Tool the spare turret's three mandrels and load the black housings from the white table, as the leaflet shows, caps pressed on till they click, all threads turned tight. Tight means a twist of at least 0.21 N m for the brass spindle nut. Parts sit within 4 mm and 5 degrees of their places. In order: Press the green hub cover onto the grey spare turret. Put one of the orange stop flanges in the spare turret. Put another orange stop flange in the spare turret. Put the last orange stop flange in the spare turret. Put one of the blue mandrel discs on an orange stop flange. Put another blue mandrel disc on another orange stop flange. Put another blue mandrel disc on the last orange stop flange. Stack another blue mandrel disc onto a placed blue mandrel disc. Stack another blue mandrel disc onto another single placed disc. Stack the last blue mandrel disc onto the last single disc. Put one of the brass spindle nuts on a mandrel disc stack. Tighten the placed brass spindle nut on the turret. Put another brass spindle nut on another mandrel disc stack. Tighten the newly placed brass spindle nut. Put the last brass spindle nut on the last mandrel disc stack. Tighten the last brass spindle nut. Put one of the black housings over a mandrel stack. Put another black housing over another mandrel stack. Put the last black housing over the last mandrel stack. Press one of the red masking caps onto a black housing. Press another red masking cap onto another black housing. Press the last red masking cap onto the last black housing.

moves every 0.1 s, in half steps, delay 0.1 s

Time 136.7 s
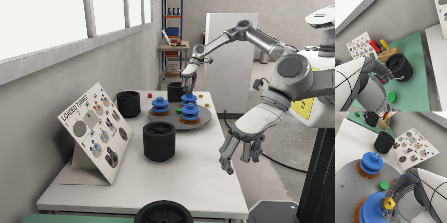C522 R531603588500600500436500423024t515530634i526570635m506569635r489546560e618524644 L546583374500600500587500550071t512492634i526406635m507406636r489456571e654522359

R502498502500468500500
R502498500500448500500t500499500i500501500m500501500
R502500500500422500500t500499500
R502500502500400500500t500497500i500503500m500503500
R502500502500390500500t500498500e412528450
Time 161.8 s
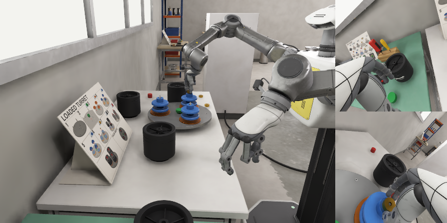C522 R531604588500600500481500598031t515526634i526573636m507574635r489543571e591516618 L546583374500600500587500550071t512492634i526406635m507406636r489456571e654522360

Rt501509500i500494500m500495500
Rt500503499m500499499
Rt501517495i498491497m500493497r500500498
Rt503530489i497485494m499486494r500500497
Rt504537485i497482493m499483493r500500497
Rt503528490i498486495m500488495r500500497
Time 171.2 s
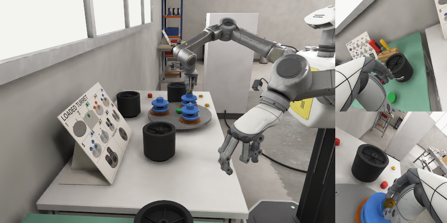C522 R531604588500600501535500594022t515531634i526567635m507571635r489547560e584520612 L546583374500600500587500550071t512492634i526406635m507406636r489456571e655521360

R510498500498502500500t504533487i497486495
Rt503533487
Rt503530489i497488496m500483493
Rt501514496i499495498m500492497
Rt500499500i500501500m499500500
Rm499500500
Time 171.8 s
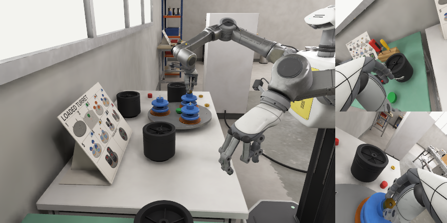C522 R531604588500600500536500593024t515530634i527568635m507572635r489547560e584520612 L546583374500600500587500550071t512492634i526406635m507406636r489456571e655521360

Rm500501500
R504500500t500501500i499500500
Rt500500499i499500500m500503500
Rt500497500i500504500m500504500r500499502
Ri500505500m500503500r500498505
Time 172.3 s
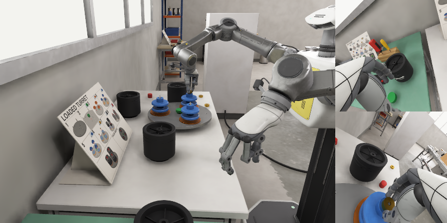C522 R532604588500600500536500593030t515527634i526572636m506575635r489547561e584521612 L546583374500600500587500550071t512492634i526406635m507406636r489456571e654522360

Ri500505499m500501500r500499506
Rt500501500i500502500r500499506
R502500502500484500500t500501500r500499505
R502500502500460500500r500498504
R504498502500440500500r500499503
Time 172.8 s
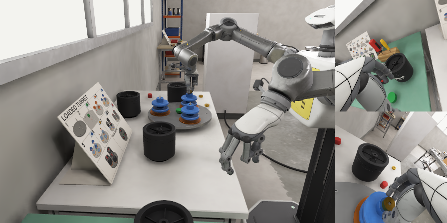C522 R531604588500600500524500597034t515526634i526576635m506576635r489544570e585520613 L546583374500600500587500550071t512492634i526406635m507406636r489456571e654522360

R504496502500428502500
R504496504500422502500
R502498504500420500500
R502500504500426500500e540488538
R502498502500436502500
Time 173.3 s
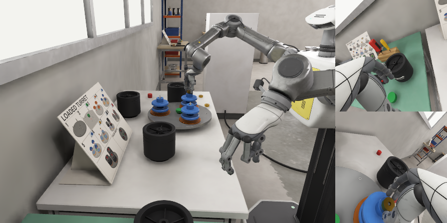C522 R532604588501600500457500590034t515526634i526576635m506576635r489544571e595516622 L546583374500600500587500550071t512492634i526406635m507406636r489456571e654522360

R502498502500458502500
hold
hold
R502498502498500500500
hold
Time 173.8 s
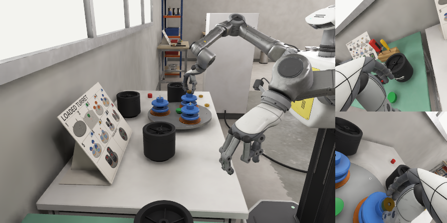C522 R531604588500600500441500581034t515526634i526576635m506576635r489544571e599515626 L546583374500600500587500550071t512492634i526406635m507406636r489456571e654522359

hold
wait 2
Rt500502500i500497500m500497500
Rt501506500i500494500m500494500
Rt501509500
Rt500499500i499494500m500495500
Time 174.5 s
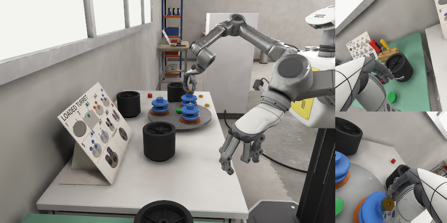C522 R532604588500600500441500581028t515528634i526571636m506572636r489544571e599515626 L546583374500600500587500550071t512492634i526406635m507406636r489456571e654522360

R502500502i499499500m500495500
Rt501506499i499498499m500498499
Rt502523494i499492497m500493496r500500498
Rt504533490i498487496m500489495r500500497
Rt503530490m500489495r500500497
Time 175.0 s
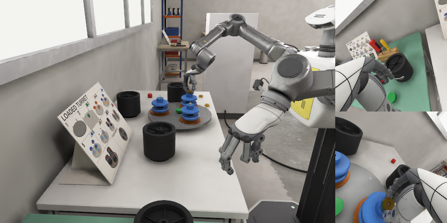C522 R532604588500600500441500581024t515529634i526570635m506569635r489544570e599515626 L546583374500600500587500550071t512492634i526406635m507406636r489456571e654522360

Rt503529490i498486496m500488495r500500497
Rt503531488i498484495m500487494r500500497
Rt504534486i498483494m499485493r500500497
R500498502500506500500t504538484i497482493m499484492r500500497
R500498502500520500500t504537484r500501497
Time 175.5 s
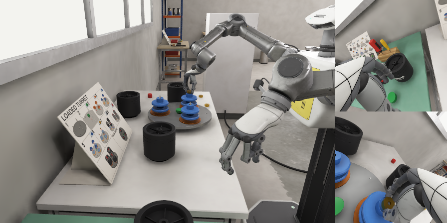C522 R532604588500600500441500581022t515530634i526569635m506568635r489544565e599515626 L546583374500600500587500550071t512492634i526406635m507406636r489456571e654522359

R500498502500532500500t504536485m500484493r500501497
R502498502500538500500t504536485i497483494r500501497
R502498502500542500500t504535485m499485493r500501498
R502498502500542500500t504535486i497485495m499485493r500501499
R504498502500538500500t503534487r500501499
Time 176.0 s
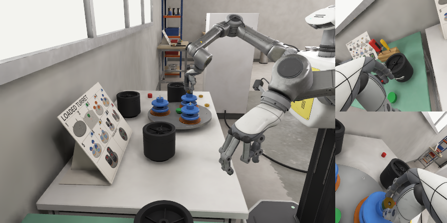C522 R531604588500600500468500595023t515530634i527568635m507570635r489545561e593516620 L546583374500600500587500550071t512492634i526406635m507406636r489456571e654522360

Rt503533487i497486495
Rt503532487
R508498504500502500500t503532488i497488496m499482493
Rt503533488
R508498504500506500500t503533487
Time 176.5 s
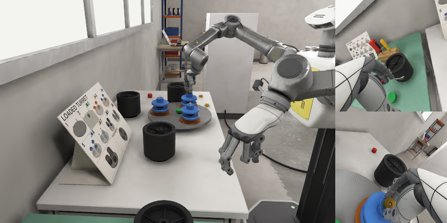C522 R531604588500600499480500598022t515531634i527567635m507571635r489546560e591517619 L546583374500600500587500550071t512492634i526406635m507406636r489456571e655521360

R508498504500518498500t503532487m498482492
R510500504500530498500t503532488
R510500502500536500500t503532488
R512498503500534500500t503532488e481504479
R508498502500520500500t503532487i497486495
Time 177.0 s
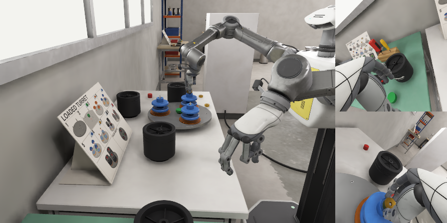C522 R531604588499600500501500600022t515531634i527569635m505570635r489546560e588518616 L546583374500600500587500550071t512492634i526406635m507406636r489456571e655521360

R506498502500508498500t503532487i497485495
Rt503533487
Rt503533487
Rt502522493i497490497m500489496
R506496502t500505499i499498499m500497499
R506492502t500499500i500501500m500501500
R506490502
